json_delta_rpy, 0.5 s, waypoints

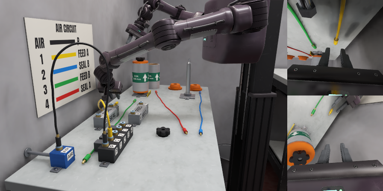R 492 -274 292, 45 12 -89, 79 41 46, 27. L 574 -129 52, -19 -70 -69, 96 -27 1, 27. Base. Camera 511 1011 356, -7 -96 -26, -100 8 -1

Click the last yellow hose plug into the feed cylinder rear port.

{"right": {"position": {"x": 0.1, "y": -0.1, "z": -0.2}}, "left": {"position": {"x": -2.2, "y": -16.8, "z": -37.8}, "rotation": {"roll": 0.0, "pitch": 0.1, "yaw": 0.0}}, "base": {"forward": 0.1, "left": 0.1, "turn_left": 0.0}}
